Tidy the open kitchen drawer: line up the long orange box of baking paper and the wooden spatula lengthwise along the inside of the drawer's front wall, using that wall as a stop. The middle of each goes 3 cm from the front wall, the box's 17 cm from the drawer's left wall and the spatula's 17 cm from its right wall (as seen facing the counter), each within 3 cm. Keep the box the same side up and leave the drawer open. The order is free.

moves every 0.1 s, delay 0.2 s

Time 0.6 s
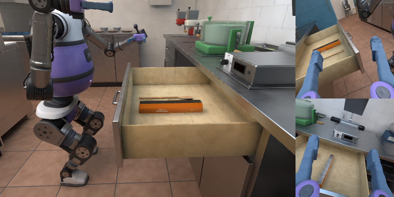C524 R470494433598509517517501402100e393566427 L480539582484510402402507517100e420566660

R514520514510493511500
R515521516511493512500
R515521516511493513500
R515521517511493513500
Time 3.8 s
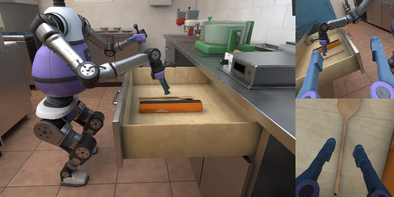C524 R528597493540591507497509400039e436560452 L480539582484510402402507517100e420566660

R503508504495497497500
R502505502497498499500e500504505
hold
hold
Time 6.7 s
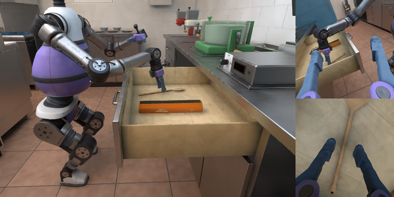C524 R523601517526596510535500406039e444558466 L480539582484510402402507517100e420566660

hold
R500500500
R501502501
R502504501
R503505501
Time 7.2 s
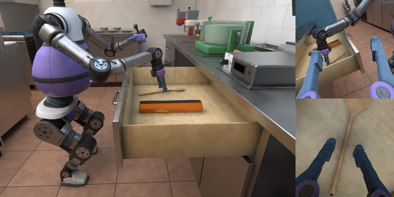C524 R523601518526596510535500406039e444558466 L480539582484510402402507517100e420566660

R503505501
R503504501
R503504501
R502505501
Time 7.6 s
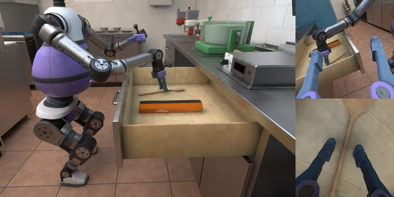C524 R525603518526596510535500406039e445558468 L480539582484510402402507517100e420566660

R501505501
R500506500
R500506500
R500506500
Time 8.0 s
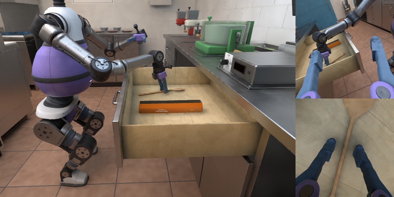C524 R525605518526596510535500406039e445558468 L480539582484510402402507517100e420566660

R500500500500500500497
hold
hold
hold
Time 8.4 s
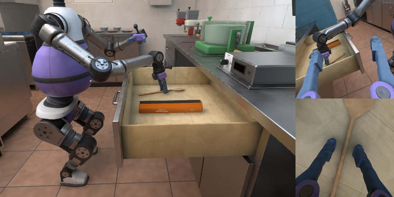C524 R525606518526596510535500406036e445558468 L480539582484510402402507517100e420566660

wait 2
R500502500500500500486
R500503500500500500471
hold
R499504500
hold
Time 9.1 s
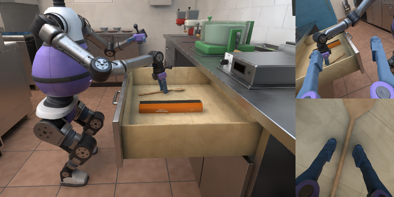C524 R525606518526596510535500406033e445558468 L480539582484510402402507517100e420566660

hold
R500502500
R500500500
R500494500
R500484500
R500471500
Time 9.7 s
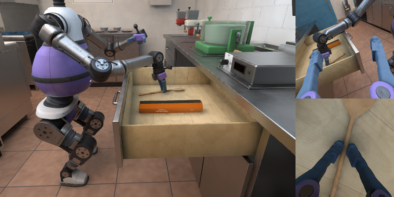C524 R525606518526596510535500406010e444558468 L480539582484510402402507517100e420566660

R500464500
R501469499
R501478500
R500489500
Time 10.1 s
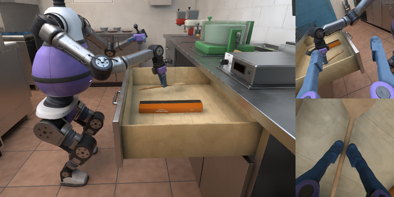C524 R525594518526596510535500406010e447554466 L480539582484510402402507517100e420566660

R500496500
hold
hold
R501499492500504500500
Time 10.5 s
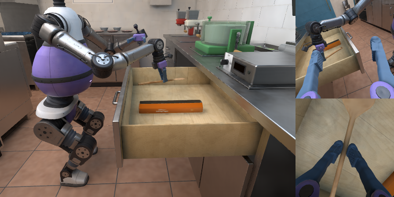C524 R525589518526596510535500406010e448553466 L480539582484510402402507517100e420566660

R501498482500509500500
R502498472499513500500
R502497465499516500500
R502496462499518500500
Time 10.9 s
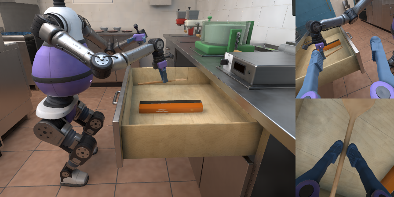C524 R526589511527596506524499403010e447552463 L480539582484510402402507517100e420566660

R501496460499518500500e493502486
R500497460499518500500
R498498460499519500500
R497497460499519500500
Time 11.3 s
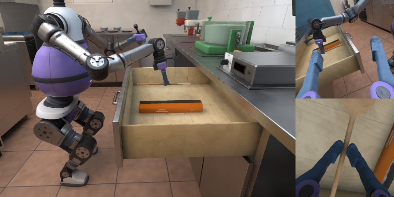C524 R526587494528596497497498400010e443553456 L480539582484510402402507517100e420566660

R496498460499518501500
R495498460499518501500
R494499460498519501500
R492499460498519500500e492492480
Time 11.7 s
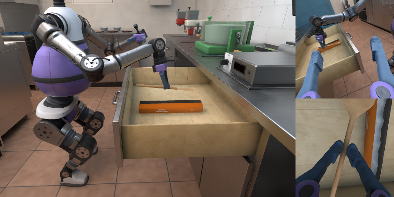C524 R525586478526596490472497404010e441552451 L480539582484510402402507517100e420566660

R490499460499518500500
R488500460499518501500
R486502461499519501500
R483502460499519501500
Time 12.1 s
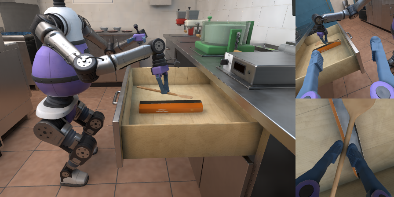C524 R520586459520596481443495418010e436550441 L480539582484510402402507517100e420566660

R480503460499518501500e484492478
R477504461499518501500e481491476
R475504460499518501500
R473505460500519501500
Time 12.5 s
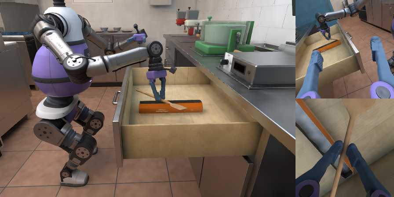C524 R511587441513596474422494437010e429547432 L480539582484510402402507517100e420566660

R473506460500519501500
R474508461499518501500
R476510464499516501500
R482516475500512501500
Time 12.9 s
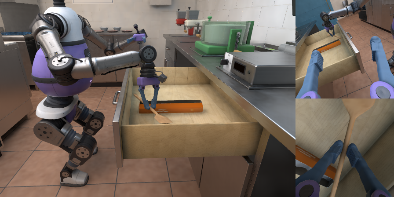C524 R500590424504596472408492461010e419546424 L480539582484510402402507517100e420566660

R488522486500508501500
R493523495499504501500
R496521498499502500500
R498518500500501500500
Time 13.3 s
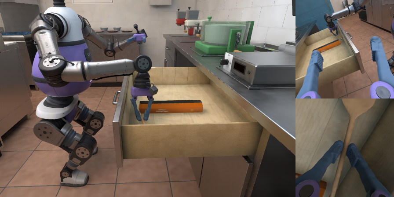C524 R494599416499596471404491474010e415547422 L480539582484510402402507517100e420566660

R498515500501501500516
R499509501
R500503500
R500500500
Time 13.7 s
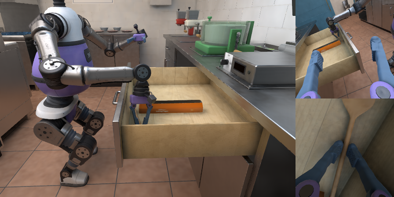C524 R493605416498596472403491476011e414549423 L480539582484510402402507517100e420566660

R500499500
R500493500
R502487499500501499500
R514487496500504497500
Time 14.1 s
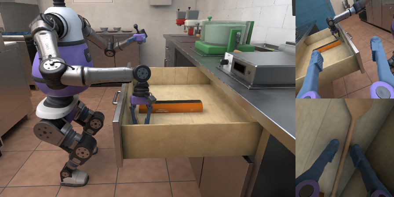C524 R493604416498596472403491476026e414549423 L480539582484510402402507517100e420566660

R525492494501506495500
R526503494501507494500
R519513495501506495500
R504513496500505497500
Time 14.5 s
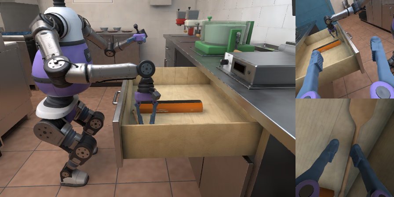C524 R501601414502596473401498484026e420549426 L480539582484510402402507517100e420566660

R490508498499505499500
R484503499500505500500
R484501499500505500500
R487501499500505500500
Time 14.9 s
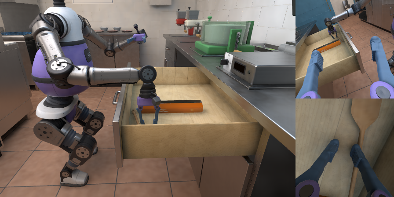C524 R499605413502596473400500491026e418550425 L480539582484510402402507517100e420566660

R490501499
R495500500500502500500
R498500500500501500500
R500500500
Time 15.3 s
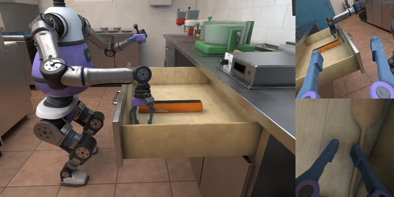C524 R495605412501596472400500496026e414550423 L480539582484510402402507517100e420566660

hold
R501499500
R501492500500498500500
R503483501499497500503
